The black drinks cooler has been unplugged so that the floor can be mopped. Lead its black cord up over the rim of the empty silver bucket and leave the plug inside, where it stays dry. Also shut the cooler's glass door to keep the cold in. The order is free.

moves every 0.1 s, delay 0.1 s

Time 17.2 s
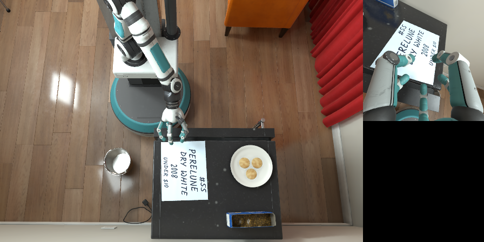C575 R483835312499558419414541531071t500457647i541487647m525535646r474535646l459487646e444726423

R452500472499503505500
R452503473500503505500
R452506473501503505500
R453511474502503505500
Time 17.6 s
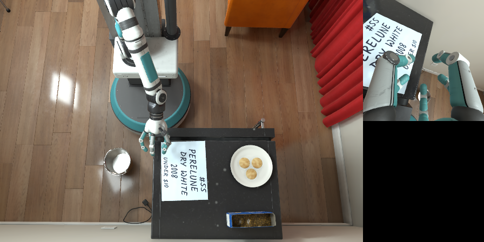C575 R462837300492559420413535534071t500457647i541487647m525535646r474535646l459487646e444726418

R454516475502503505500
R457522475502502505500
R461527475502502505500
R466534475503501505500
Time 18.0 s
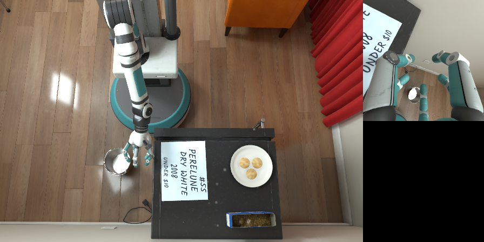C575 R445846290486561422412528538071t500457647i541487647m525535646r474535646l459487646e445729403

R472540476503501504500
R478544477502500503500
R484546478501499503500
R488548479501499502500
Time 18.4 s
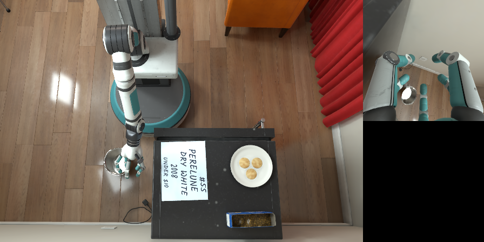C575 R435868278483563425410521538071t500457647i541487647m525535646r474535646l459487646e443739381

R492549481501499501500
R495550483500498501500
R496551484500498501500
R498552485500498500500
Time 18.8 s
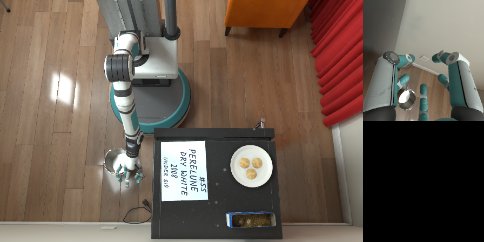C575 R432887271483564425409519537071t500457647i541487647m525535646r474535646l459487646e442755361

R499552485500497499500
R500552487499497499500
R501552487499497499500
R502553488499497499500
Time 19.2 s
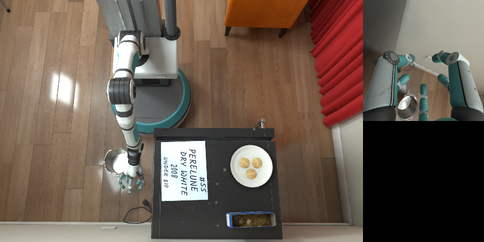C575 R433911264487564424408521533071t500457647i541487647m525535646r474535646l459487646e441775347

R502553488498497499500
R502553489498497499500
R502552489498497499500
R502551490498497499500
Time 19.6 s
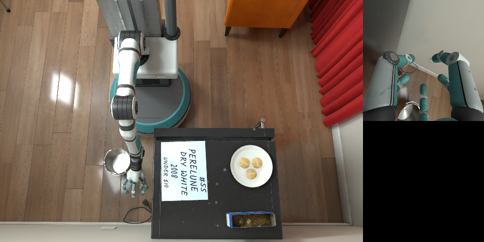C575 R434935259491562422407522528071t500457647i541487647m525535646r474535646l459487646e440799339

R503550491498497499500
R503544492498497499500
R502536494499497499500
R501520497499498499500
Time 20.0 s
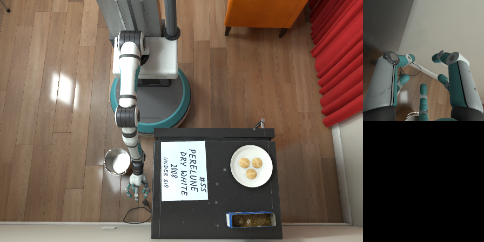C575 R435955255495561421406524524071t500457647i541487647m525535646r474535646l459487646e439820338

hold
hold
hold
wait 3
R500499501
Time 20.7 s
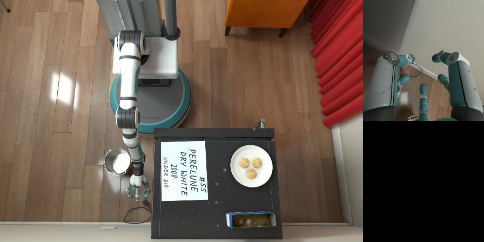C575 R435956255496560420406525523071t500457647i541487647m525535646r474535646l459487646e438822338

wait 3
R499501501
R499504501e500506500
R500507501e500508500
R500510501e500511500
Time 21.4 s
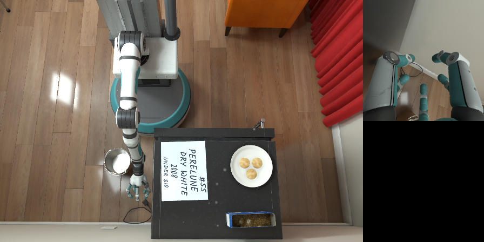C575 R435959255496560420406525523071t500457647i541487647m525535646r474535646l459487646e438824338

R500512500e500514500
R499516500e500518500
R499519500e500521500
R500522501e500523500
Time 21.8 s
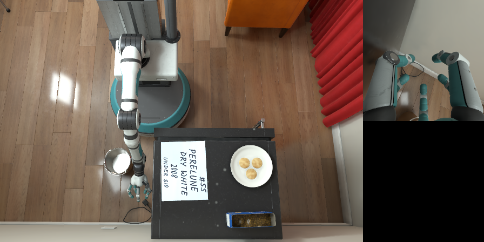C575 R435966255496560420406525523071t500457647i541487647m525535646r474535646l459487646e438832338

R500524500e500526500
R500527501e500529501
R499522501e500523500
R499519500e500521500
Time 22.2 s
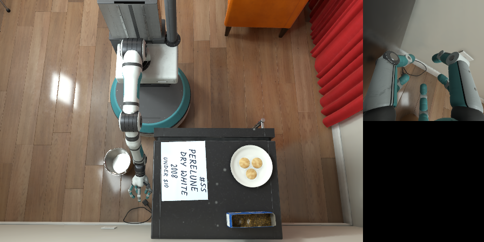C575 R435977255496560420406525523071t500457647i541487647m525535646r474535646l459487646e438843339

R500519500e500521500
R500519500e500521500
R500519500e500521500
R499520500e500522500
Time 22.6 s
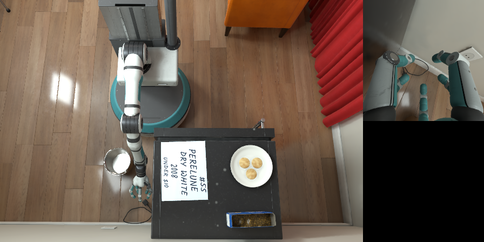C575 R435987255496560420406525523071t500457647i541487647m525535646r474535646l459487646e438852339

R500521501e500523500
R500520501e500521500
R500520501e500522500
R499519500e500521500
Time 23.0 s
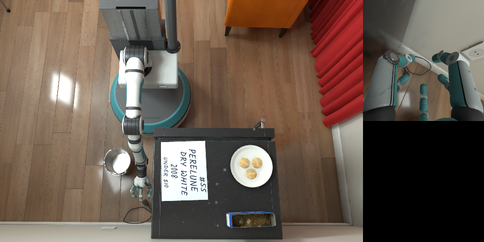C575 R435995255496560420406525523071t500457647i541487647m525535646r474535646l459487646e438861339

R499520500e500522500
R500522500e500523500
R500523501e500524500
R500521501e500522500
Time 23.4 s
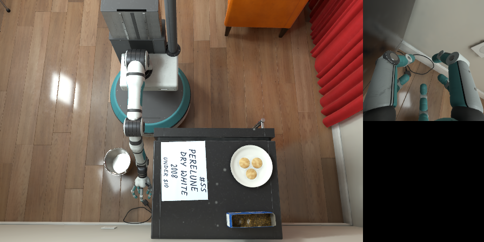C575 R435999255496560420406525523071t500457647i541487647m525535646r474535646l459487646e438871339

R500520500e500522500
R500521500e500523500
R500521500e500522500
R500521500e500522500
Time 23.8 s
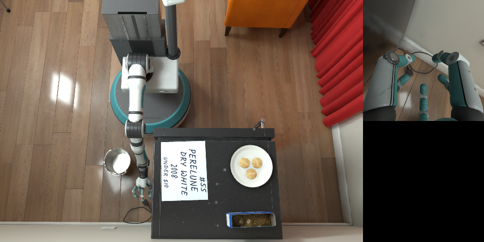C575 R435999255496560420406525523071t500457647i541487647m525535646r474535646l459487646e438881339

R500521500e500522500
R499522501e500523500
R499523500e500524500
R500522500e500524500
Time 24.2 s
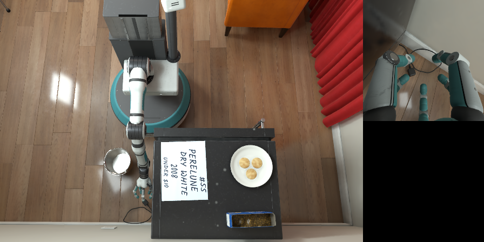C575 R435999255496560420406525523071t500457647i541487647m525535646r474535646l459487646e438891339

R500520500e500522500
R500519500e500520500
R500520501e500522500
R500520501e500521500
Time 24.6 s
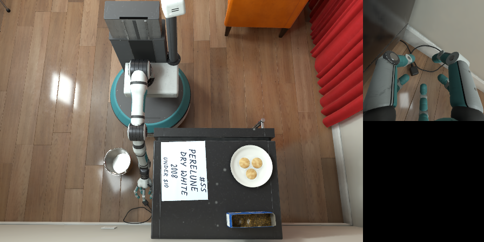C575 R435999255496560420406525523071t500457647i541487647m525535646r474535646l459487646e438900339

R500521500e500523500
R500522500e500523500
R500521500e500522500
R500521500e500522500
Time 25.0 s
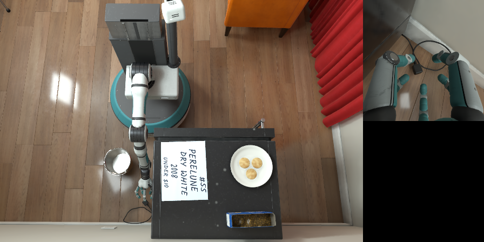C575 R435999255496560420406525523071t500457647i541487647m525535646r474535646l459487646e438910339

R500521500e500522500
R500519501e500521500
R499516500e500517500
R499513500e500514500
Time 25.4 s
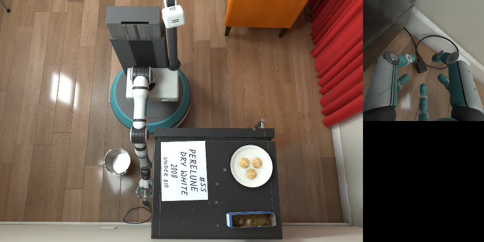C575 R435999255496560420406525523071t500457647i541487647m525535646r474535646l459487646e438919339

R500510500e500511500
R500506500e500507500
hold
hold
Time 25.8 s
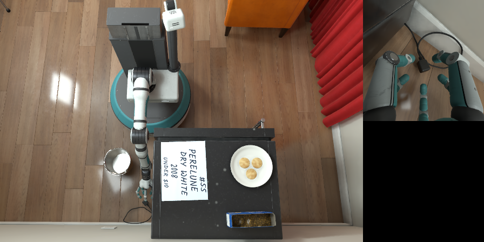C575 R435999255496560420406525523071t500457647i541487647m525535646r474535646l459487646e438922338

hold
hold
hold
R497508498
R493517494
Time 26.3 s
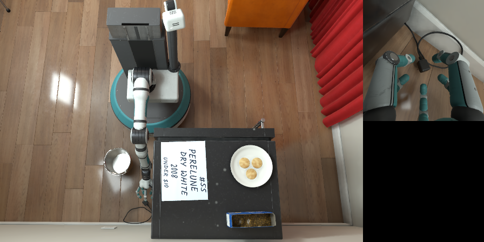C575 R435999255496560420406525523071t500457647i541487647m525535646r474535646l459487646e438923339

R492520492
R494517489
R497515487
R498512486
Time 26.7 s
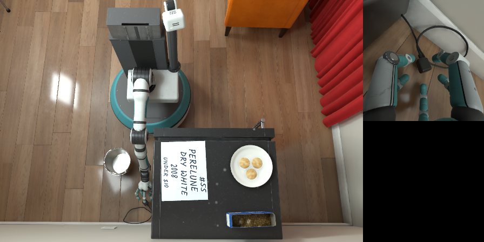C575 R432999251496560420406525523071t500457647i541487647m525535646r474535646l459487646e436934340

R499508488
R500505492t500502499i497501499m499499500r501499500l501500500
R500504494i498501499m500499500l500500501
R500504495t500506499i491503498m496494499r504494499l506502499
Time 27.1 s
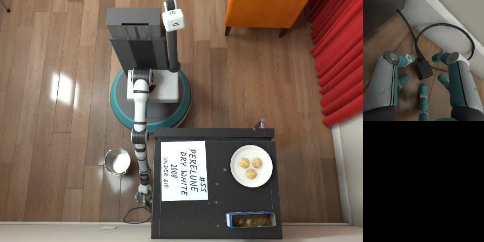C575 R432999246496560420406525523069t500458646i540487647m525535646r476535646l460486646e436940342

R500504496t500512497i483505495m490486495r509487496l515506496
R500504496t500513496i482506494m488484494r510485494l517507494
Rt500517494i478507491m486481491r512481491l521509491
Rt500516494i481506491m488484491r511484491l518506491
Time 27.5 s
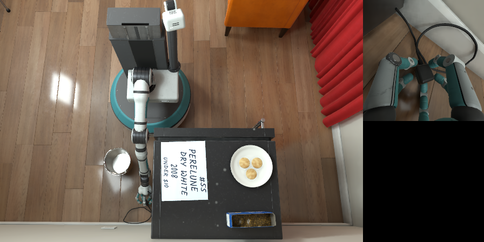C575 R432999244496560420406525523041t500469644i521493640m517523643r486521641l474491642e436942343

Rt500517493i485505493m487483491r509486493l518506492
Rt500517493i489503495r508488494
Ri489503494l517505492
hold
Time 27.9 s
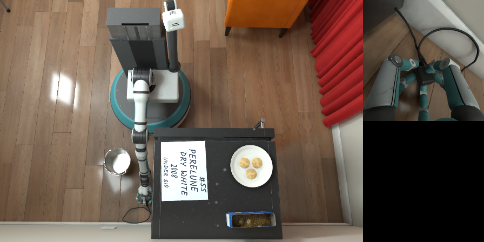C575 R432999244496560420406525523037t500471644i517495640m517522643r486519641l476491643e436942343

Ri489503493m487483490r509489494l517506491
R500499500500501500500l517507491
hold
R499497501t500514493i488503492
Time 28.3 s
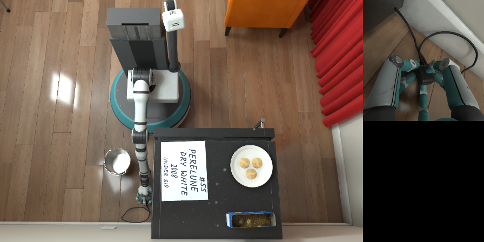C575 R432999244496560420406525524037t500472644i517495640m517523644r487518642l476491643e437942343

R497489504501502498500
R495479506501504496500
R493468510502506495500
R490461515502508494500
